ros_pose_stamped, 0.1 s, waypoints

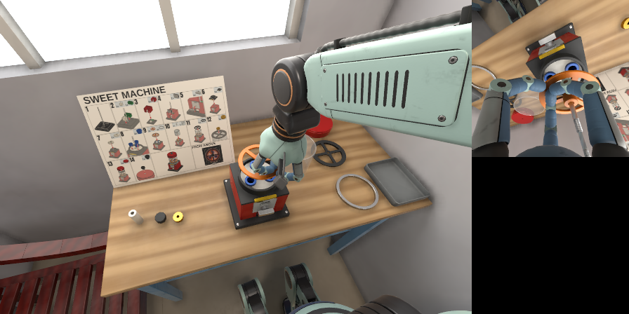R 311 24 205, 9 0 -100, 84 54 8, 4, tips 0 -17 133, 5 4 133, -6 4 132. Base. Camera 63 189 619, 59 -17 -79, -28 -96 0
pose: {position: {x: 0.3105, y: 0.0237, z: 0.2048}, orientation: {x: 0.479, y: 0.877, z: 0.024, w: 0.040}}
gripper: {position: 0.0044}
thumb: {thumb_x: 0.0000, thumb_y: -0.0167, thumb_z: 0.1329}
index: {index_x: 0.0053, index_y: 0.0041, index_z: 0.1328}
middle: {middle_x: -0.0057, middle_y: 0.0042, middle_z: 0.1324}
base: {forward: 0.0000, left: 0.0000, turn_left: 0.000}

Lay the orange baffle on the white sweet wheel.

pose: {position: {x: 0.3107, y: 0.0238, z: 0.1880}, orientation: {x: 0.482, y: 0.875, z: 0.028, w: 0.040}}
gripper: {position: 0.0000}
thumb: {thumb_x: 0.0000, thumb_y: -0.0058, thumb_z: 0.1258}
index: {index_x: -0.0067, index_y: -0.0039, index_z: 0.1209}
middle: {middle_x: 0.0071, middle_y: -0.0037, middle_z: 0.1215}
base: {forward: 0.0007, left: -0.0005, turn_left: 0.000}
